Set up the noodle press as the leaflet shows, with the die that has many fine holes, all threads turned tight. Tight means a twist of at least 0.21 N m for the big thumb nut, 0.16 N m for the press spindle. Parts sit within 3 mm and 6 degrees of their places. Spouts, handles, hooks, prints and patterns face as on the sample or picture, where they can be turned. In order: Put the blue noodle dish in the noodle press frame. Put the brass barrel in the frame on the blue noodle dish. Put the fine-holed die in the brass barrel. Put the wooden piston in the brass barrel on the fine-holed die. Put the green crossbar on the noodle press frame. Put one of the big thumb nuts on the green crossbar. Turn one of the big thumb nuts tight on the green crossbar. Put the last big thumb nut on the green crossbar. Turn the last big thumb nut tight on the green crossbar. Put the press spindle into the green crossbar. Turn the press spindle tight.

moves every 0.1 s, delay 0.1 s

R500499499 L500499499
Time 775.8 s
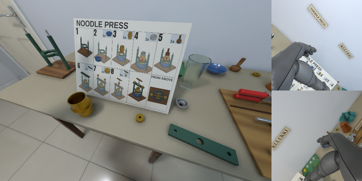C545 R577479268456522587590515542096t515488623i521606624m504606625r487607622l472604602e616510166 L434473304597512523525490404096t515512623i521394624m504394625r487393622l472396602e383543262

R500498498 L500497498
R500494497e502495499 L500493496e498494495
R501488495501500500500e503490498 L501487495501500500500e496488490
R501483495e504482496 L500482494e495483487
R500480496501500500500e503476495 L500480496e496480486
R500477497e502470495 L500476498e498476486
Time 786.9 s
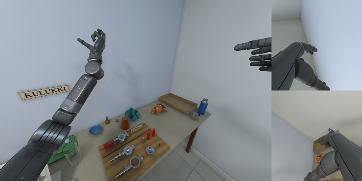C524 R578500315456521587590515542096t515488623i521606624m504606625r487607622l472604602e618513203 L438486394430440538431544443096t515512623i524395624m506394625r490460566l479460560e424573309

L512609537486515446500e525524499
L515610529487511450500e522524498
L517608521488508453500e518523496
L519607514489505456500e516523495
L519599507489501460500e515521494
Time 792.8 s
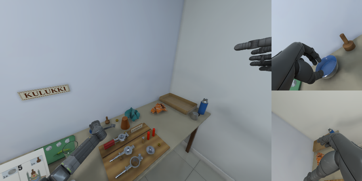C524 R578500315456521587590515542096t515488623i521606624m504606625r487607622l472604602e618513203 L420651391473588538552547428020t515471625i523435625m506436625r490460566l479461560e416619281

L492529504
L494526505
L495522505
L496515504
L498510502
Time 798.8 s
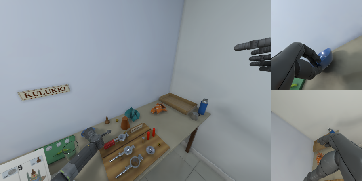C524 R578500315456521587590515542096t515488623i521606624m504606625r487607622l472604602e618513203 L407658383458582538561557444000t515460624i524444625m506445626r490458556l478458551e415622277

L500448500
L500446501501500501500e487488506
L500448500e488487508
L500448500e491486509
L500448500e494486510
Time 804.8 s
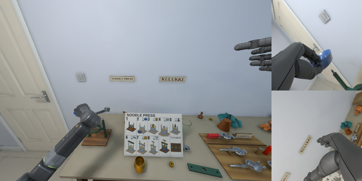C524 R578500315456521587590515542096t515488623i521606624m504606625r487607622l472604602e618513203 L415599373457578546554563444000t516460624i524444626m507445625r490457556l478458551e405612280

L507541461503511502500e471512449
L505544462503511501500
L504544463503511501500
L504544464503512502500
L504544464503512502500e476493452
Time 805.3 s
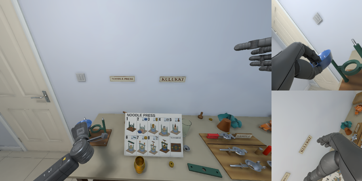C524 R578500315456521587590515542096t515488623i521606624m504606625r487607622l472604602e619513203 L420619354465574557541567439000t516460624i524444626m507445625r490457556l478458551e393618256

L504545464503512502500e479489457
L504545467504512502500e483489462
L503548473504512502500e489491469
L502549488504513502500
L500544513503513502500
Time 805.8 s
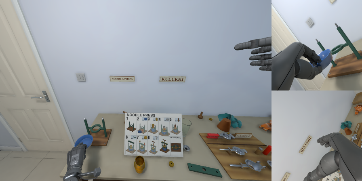C524 R578500315456521587590515542096t515488623i521606624m504606625r487607622l472604602e618513204 L422641338475569568525573436000t516460624i524444626m507445625r490457556l478458551e383613235

L498536532503511501500
L497523542502508501500
L497516540501506501500
L497509534501504501500e509506521
L498507526501503500500
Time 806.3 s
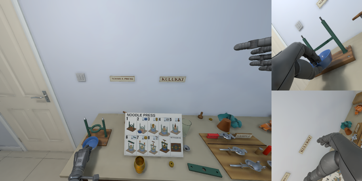C524 R578500315456521587590515542096t515488623i521606624m504606625r487607622l472604602e618513203 L422658350486565574512576436000t516460624i524444626m507445625r490457556l478458551e387618239

L498503519501502500500
L499502511
hold
hold
L500499501t501490497i499506498m499505498
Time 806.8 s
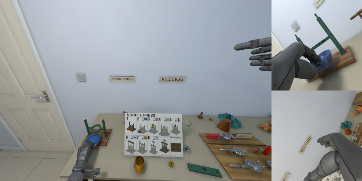C524 R578500315456521587590515542096t515488623i521606624m504606625r487607622l472604602e618513203 L421660358488565575510576436001t516460624i524444626m507445625r490457556l478458551e390619244

hold
hold
hold
hold
hold
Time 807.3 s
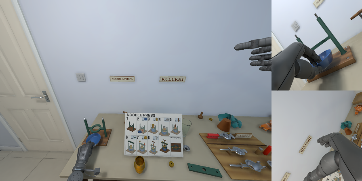C524 R578500315456521587590515542096t515488623i521606624m504606625r487607622l472604602e618513203 L421660359488565575510576436001t516460625i524444626m506445626r490457556l478458551e390619245

hold
L501501507
L501502513
L501503519
L501504522
L501504524
L501503524
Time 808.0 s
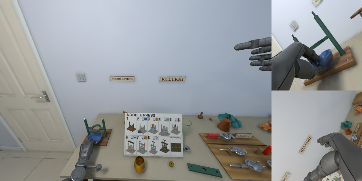C524 R578500315456521587590515542096t515488623i521606624m504606625r487607622l472604602e618513203 L421661365488565575510576436001t516460625i524444626m506445626r490457556l478458551e393621249

L501502522
L501502519
L501503512
L500503505
L500502501
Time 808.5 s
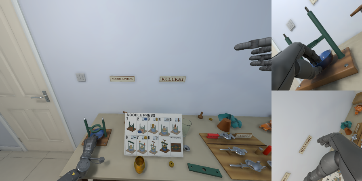C524 R578500315456521587590515542096t515488623i521606624m504606625r487607622l472604602e618513203 L421663375488565575510576436001t516460625i524444626m506445626r490457556l478458551e399623256

hold
hold
hold
Lt500495499i499503499m500503499
Lt499500500i500501500m500500501
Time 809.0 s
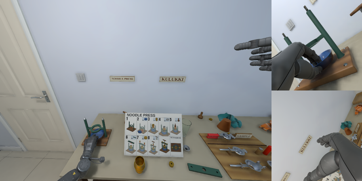C524 R578500315456521587590515542096t515488623i521606624m504606625r487607622l472604602e618513203 L421664375488565575510576436001t516460625i524444626m506445626r490457556l478458551e399623256

Lt500501500i500499500m500499500
Lt500502500i500498500m500499499
Lt500502500i500498500m500498499
Lt500503500i500497500m500498499
Lt500505499i500497499m500496499r500502503l500501503
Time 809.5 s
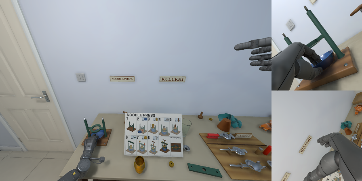C524 R578500315456521587590515542096t515488623i521606624m504606625r487607622l472604602e618513203 L421663375488564576510576436006t515463625i524441626m507442626r490457556l478458551e399623256

Lm500498499r500501503
Lt500502500i500499500r500502506l501502506
Ll500501504
Li500501500l500500503
Lr500500502l500500502
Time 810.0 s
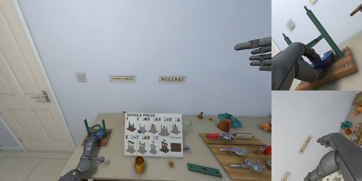C524 R578500315456521587590515542096t515488623i521606624m504606625r487607622l472604602e618513203 L421664375488564576510576436012t515467625i524439626m507439625r490459562l478460557e399623256

Lr500500502
Lr500500502
Lr500500502l501500501
Lt500497500i500503500m500502500l501500501
Lt500494500i500506500m500505500
hold
Lt500494500i500503500m500505500
Lt500498499i499503499m500501499
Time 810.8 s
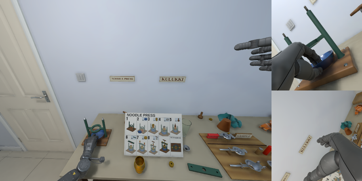C524 R578500315456521587590515542096t515488623i521606624m504606625r487607622l472604602e618513203 L421663375488564576510577436005t515462625i524443626m507442625r490459566l479461559e399623256

Lt501494497i499505498m499502498r500500499l500500499
Lt501490496i498507498m499504498r500500497l500500497
Li499506498
Lm500504498r500500497
Li499505498m500504498r500500497l501499498
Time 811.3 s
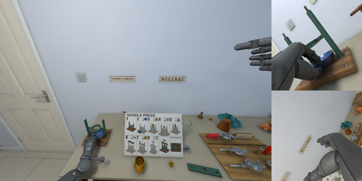C524 R578500315456521587590515542096t515488623i521606624m504606625r487607622l472604602e618513203 L421664375488565576510576436002t515461624i524445626m506443625r490459563l479461557e399623256

Ll501499498
L499500501r500500497l501499498
L498500501l500500498
L497500501r500499497l500500498
L496500501
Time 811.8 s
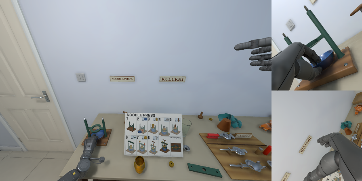C524 R578500315456521587590515542096t515488623i521606624m504606625r487607622l472604602e618513203 L421664375488565575510576436002t515461624i524445625m506444625r490459559l479459554e399623256

Ll500499498
L498500500r499499498
L499500500
hold
hold
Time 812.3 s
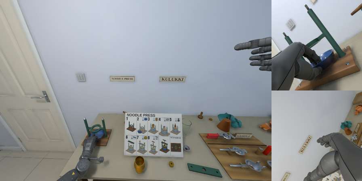C524 R578500315456521587590515542096t515488623i521606624m504606625r487607622l472604602e618513203 L420664375488565575510576436001t515461624i524445625m506444625r490458556l478459551e398623256

Lt501495498i499502499m500502499
Lt500499500i500501500m500501500
Lt500501500i500499500m500499500
Lt500502500i500499500m500498500
Lt500502500i500498500
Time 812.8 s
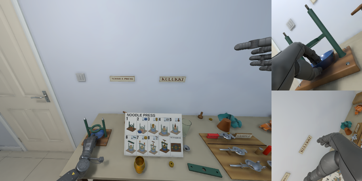C524 R578500315456521587590515542096t515488623i521606624m504606625r487607622l472604602e618513203 L420664375488564576510576436004t515462624i524444626m507442625r490458556l478459551e398623256

Lt500503500i500497500m500497500
hold
Lt500502500i500497500m500499500r500502503l501502502
Lr500502506l500502505
Lr500501505l501502505
Lt500501500r500500503l500500502
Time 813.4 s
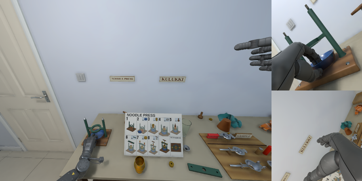C524 R578500315456521587590515542096t515488623i521606624m504606625r487607622l472604602e618513203 L420664375488564576510576436011t515466624i524440626m507439625r490460560l478461555e399623256

Lr500500502l500500502
Lr500500502l500500502
Lr500500502
Lr500500502l501500502
Lt501498500i500504500m500503500r500500503l501500502
Lt501495500i500506500m500505500r500500502
Li500507499m500505500
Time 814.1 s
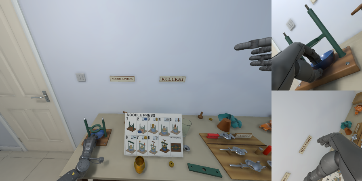C524 R578500315456521587590515542096t515488623i521606624m504606625r487607622l472604602e618513203 L420664375488564576510576436009t515466624i524441626m507441625r490460566l479461559e399623256

Lt500496500i500507499m500505500
Lt500499500i499502500m499501500
Lt500495498i499503499m499502498r500500499l500500499
Lt501490496i498505497m499504497r500500497l500500497
Li499505498l501500497
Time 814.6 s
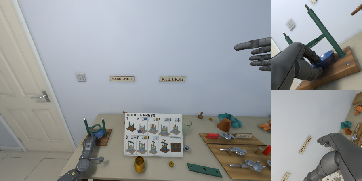C524 R578500315456521587590515542096t515488623i521606624m504606625r487607622l472604602e618513203 L420664375488564576510576436003t515463624i524445626m506444625r490460565l479461559e398623256

Li499505498m500505498r500500497
Lr500500497l501499497
hold
Lr500500497l500500498
Lr500499497l500500498
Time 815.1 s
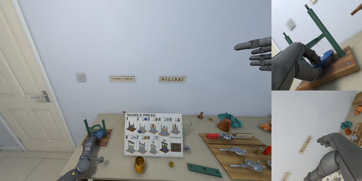C524 R578500315456521587590515542096t515488623i521606624m504606625r487607622l472604602e618513203 L420664375488565575510576436002t515462624i524446625m506444625r490460561l479460555e399623256

hold
hold
L499499501r500499498l500499498
L498499502
hold
Lr499499499l500499499
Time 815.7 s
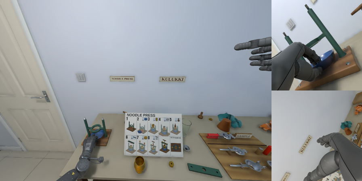C524 R578500315456521587590515542096t515488623i521606624m504606625r487607622l472604602e618513203 L420664375488565575510576436002t515462624i524446625m506444625r490458557l478459551e398623256

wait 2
Lt501495499i499502499m500502499
Lt500499500i500501500m500500501r501500500
Lt500501500i500499500m500499500
Lt500502500i500498500m500498500
Li500498499m500498499
Lt500502500i500498500m500498500
Li500498500
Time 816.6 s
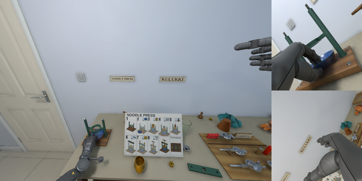C524 R578500315456521587590515542096t515488623i521606624m504606625r487607622l472604602e618513203 L420663375488564576510576436006t515464624i524444625m506442625r491458556l478458551e398623256

Li500497500m500498500r500501504l501502502
Li500497500l501502505
Lr500503505l500501504
Lt500501500r499501505l500501503
Lr499500504
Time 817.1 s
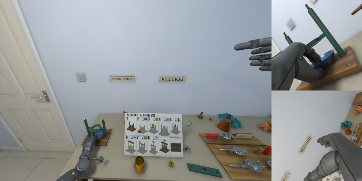C524 R578500315456521587590515542096t515488623i521606624m504606625r487607622l472604602e618513203 L420663375488564576510576436011t515466624i524440625m506440625r491460561l478460555e398623256

Lr500499503l500500502
Lr500500502l500500502
L500497500502500500500r500500502
L500494498504500500500l500500502
L500489491505500501500e492496494
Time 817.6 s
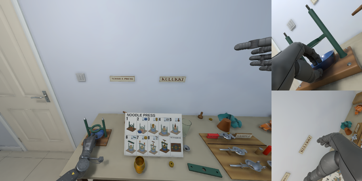C524 R578500315456521587590515542096t515488623i521606624m504606625r487607622l472604602e618513203 L420663375488563577510577438012t515467624i524440625m506440625r490460566l478461558e398623256

L500484484505500501500l501500502
L501479475
L502476469
L503471465
L503468465
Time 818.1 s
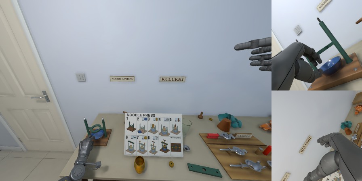C524 R578500315456521587590515542096t515488623i521606624m504606625r487607622l472604602e618513203 L420653364488559580509581442012t515467624i524440625m506440625r490460566l479461560e392620249

L502467471
L502470476
L501475483e484481492
L501480487
L500488493
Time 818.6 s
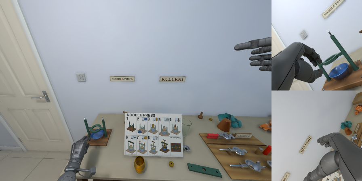C524 R578500315456521587590515542096t515488623i521606624m504606625r487607622l472604602e618513204 L421639351488559580509581442012t515467624i524440625m506440625r490460566l479461560e382611240

hold
hold
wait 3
Lt500505501i499493502m499503498
Lt500518503i499478504m499513485
Lt500534502i495465501m499518467
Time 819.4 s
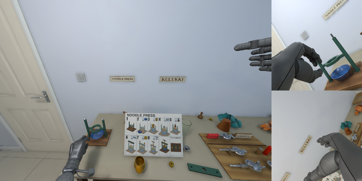C524 R578500315456521587590515542096t515488623i521606624m504606625r487607622l472604602e619513204 L422637349488559580509581442013t515468624i524438626m506440625r490460566l479461560e380609239

Lt501536499i496465497m500511459
Lt501528496i493477495m501502469
Lm501500485
Lm500500494
Lm500500497
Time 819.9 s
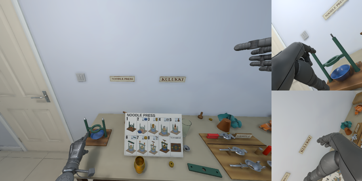C524 R578500315456521587590515542096t515488623i521606624m504606625r487607622l472604602e619513204 L421637349488559580509581442069t515510624i516396624m506456578r490460566l479461560e380609239

L502500501t499494501i499503501
L506500500499500498500t500487501i500508501
L512500498497500496500t500492501i500512501
L519499496495499494500t500495500i500506500
L526499494494499492500t500496500i500505500
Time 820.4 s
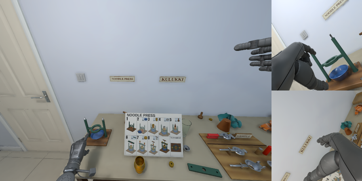C524 R578500315456521587590515542096t515488623i521606624m504606625r487607622l472604602e619513204 L424637349489560579511580441057t515502624i515404625m506456575r490460566l479461560e381610239

L534500492493499490500t500489501i500508501m500500499r500500499l500500499
L539501491491498488500t500498500i500502500r500501500l500500499
L544500490490498486500r500501500l500500501e521521511
L546500489489498485500r500500501l500500501e524522513
L548501488488498485500t500501500r500499500e528524513
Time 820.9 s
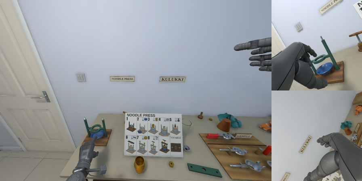C524 R578500315456521587590515542096t515488623i521606624m504606625r487607622l472604602e618513204 L441637344499571570527568432049t515497625i515409626m506456574r490460566l479461559e388618242

L548501488488498485500e533526512
L548500488489498485500e536525511
L547501488489498484500e538523510
L547501489489498484500e540521510
L548502489488498484500
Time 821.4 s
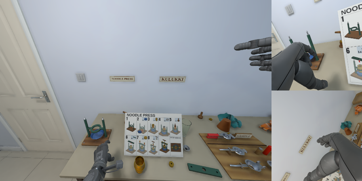C524 R578500315456521587590515542096t515488623i521606624m504606625r487607622l472604602e618513203 L465638337517581556544544422050t515498625i515408625m506456574r490460566l479461560e404630248

L547502489489498485500
L546502488489498485500
L543502489490499486500e539511504
L538501490491499488500e534508504
L531501493492499490500e527505504
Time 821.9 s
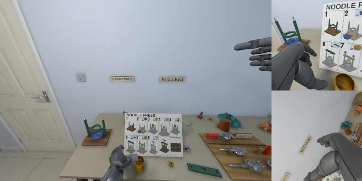C524 R578500315456521587590515542096t515488623i521606624m504606625r487607622l472604602e618513203 L489639331537583542555516418050t515498625i515408625m506456574r490460566l479461560e425638251

L524501495494499491500e519502506
L516501497495499494500e508499509
L510500497497499496500e502498509
L504500499
hold
